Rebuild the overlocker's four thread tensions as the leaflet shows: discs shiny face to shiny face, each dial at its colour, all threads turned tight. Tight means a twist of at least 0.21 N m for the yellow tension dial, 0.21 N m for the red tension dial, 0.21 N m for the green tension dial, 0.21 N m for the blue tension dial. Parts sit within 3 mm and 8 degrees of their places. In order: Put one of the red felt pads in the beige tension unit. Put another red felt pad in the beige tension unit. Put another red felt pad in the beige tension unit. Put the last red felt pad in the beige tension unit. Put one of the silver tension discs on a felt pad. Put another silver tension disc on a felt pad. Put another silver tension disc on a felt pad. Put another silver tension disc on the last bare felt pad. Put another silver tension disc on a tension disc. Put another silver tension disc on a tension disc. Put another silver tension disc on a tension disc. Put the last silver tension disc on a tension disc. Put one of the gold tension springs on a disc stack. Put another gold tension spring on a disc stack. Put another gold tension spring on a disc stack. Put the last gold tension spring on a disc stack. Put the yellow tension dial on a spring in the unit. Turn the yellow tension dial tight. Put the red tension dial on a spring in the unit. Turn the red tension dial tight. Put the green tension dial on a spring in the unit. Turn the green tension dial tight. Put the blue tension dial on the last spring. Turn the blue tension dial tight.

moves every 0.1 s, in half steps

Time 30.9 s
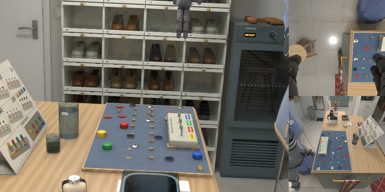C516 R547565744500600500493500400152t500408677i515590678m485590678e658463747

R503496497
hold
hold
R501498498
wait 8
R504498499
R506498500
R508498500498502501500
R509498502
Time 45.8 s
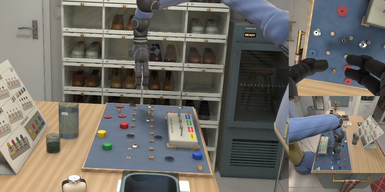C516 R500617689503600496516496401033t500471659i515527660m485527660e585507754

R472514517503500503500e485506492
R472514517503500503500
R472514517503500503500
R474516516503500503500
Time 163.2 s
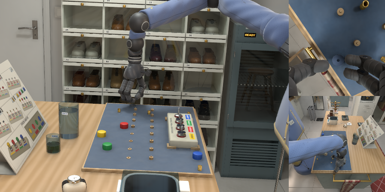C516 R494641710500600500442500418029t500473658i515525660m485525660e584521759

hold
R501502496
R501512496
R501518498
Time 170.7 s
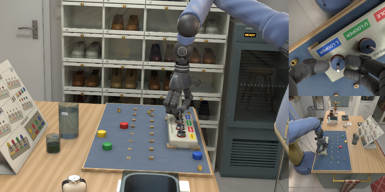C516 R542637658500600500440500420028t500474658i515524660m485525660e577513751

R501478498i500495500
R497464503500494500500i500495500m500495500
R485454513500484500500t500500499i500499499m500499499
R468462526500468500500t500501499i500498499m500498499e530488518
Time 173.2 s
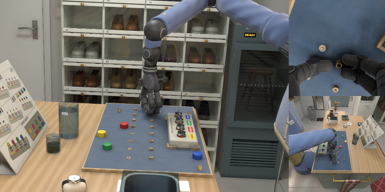C516 R511646684500600500542500409016t500480658i515519660m485518660e580519756

hold
hold
Rt500504500i500496500m500496500
Rt500505500i500495500
Ri500495500m500496500
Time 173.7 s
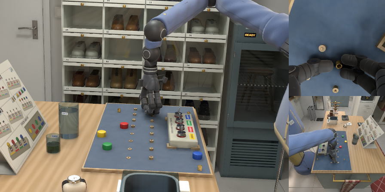C516 R511647684500600500542500409011t500483658i515517660m485516660e580519756

Rt500504500i500495500m500496500
Rt500503500i500495500m500496500
Rt500503500i500495500m500496500
Rt500504500i500495500m500496500
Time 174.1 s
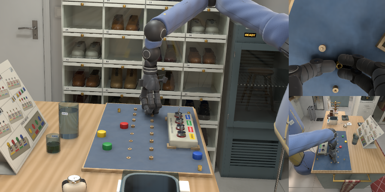C516 R511647684500600500542500409002t500487659i515511660m485512660e580519756

Rt500504500i500496500m500496500
Rt500499500i500499500m500501500
Rt500500499i500499499m500500499
hold
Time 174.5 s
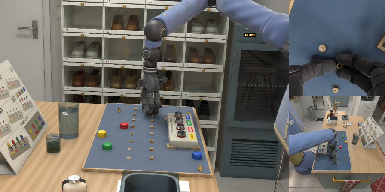C516 R511647684500600500542500409000t500487659i515509660m485511660e580519756

Rt500502499i500498499m500498500
hold
Rm500498500
hold
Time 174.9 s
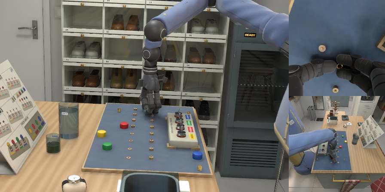C516 R511647684500600500542500409000t500488658i515508660m485510660e580519756

R502496499
R502488499
R503478497
R505464488500498500500
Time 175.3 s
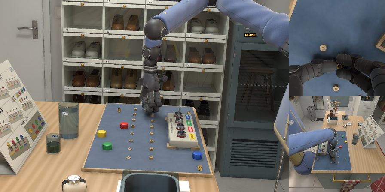C516 R511645684500600500542500409000t500488658i515508660m485510660e581519756

R508454477
R515448454500496500500e493472485
R523446430500496500500e484464474
R527450417500494500500e475466466
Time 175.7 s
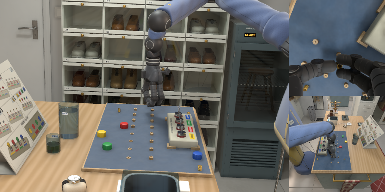C516 R514634675500600500544500410000t500488658i515508660m485510660e580512752

R532460411502494499500e468472462
R531466409500494500500e465474458
R531472407499494498500e464474457
R532474407499494498500e461476453
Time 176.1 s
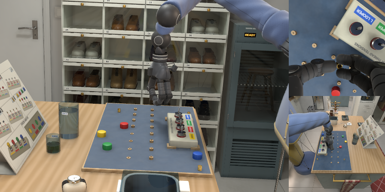C516 R520627655500600501548501413000t500488658i515508660m485510660e572505742

R534478404499492498500e460478449
R531480403498492501500e459478446
R531482403498494501500e458482444
R532484405499494498500e457484440
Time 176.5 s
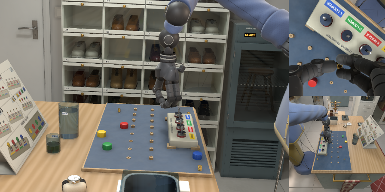C516 R527623635499600501553501415000t500488658i515508660m485510660e562498729

R534488404499494498500e455488434
R531492403498494499500e458486431
R532494405498494501500
R530500414
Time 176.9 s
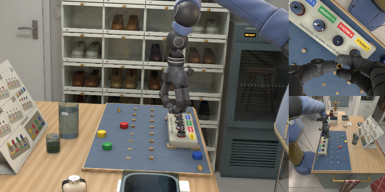C516 R533621614500600501557501418000t500488658i515508660m485510660e552494711

R526506427
R517510451
R510510472
R505506488
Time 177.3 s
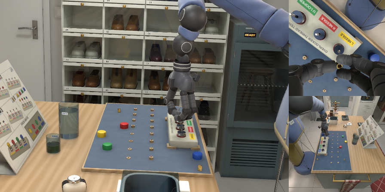C516 R537623603500600501557501418000t500488658i515508660m485510660e545495701

hold
hold
hold
R509502503e505500509
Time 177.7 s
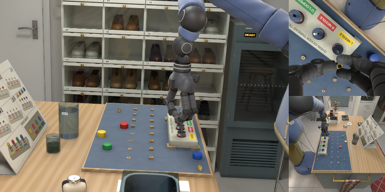C516 R537624602500600500557500418000t500488658i515508660m485510660e545495701

R516506510
R516510512
R514512511
R508514506
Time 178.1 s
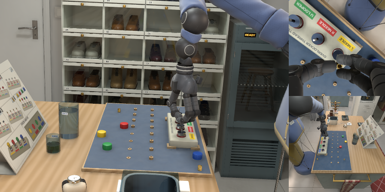C516 R540626605500600500557500418000t500488658i515508660m485510660e546496703

R504512501
R504508499
R504506499
R501504498
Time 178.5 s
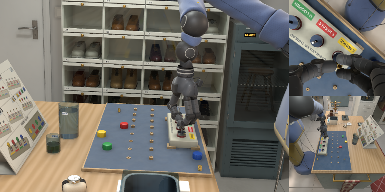C516 R540629605500600500557500418000t500488658i515508660m485510660e545498703

R501504498
R501504498
hold
R501500498
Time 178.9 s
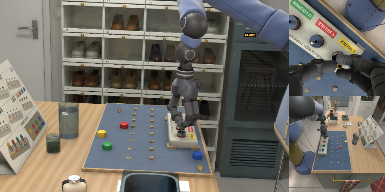C516 R540630605500600500557500418000t500488658i515508660m485510660e544499703

hold
hold
hold
R501502498
R501506498
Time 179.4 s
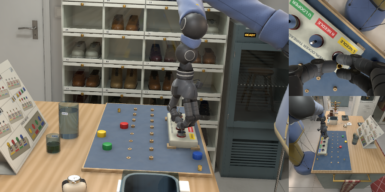C516 R540631605500600500557500418000t500488658i515508660m485510660e544499703

R504510499
R504514499
R503514497
R501512498
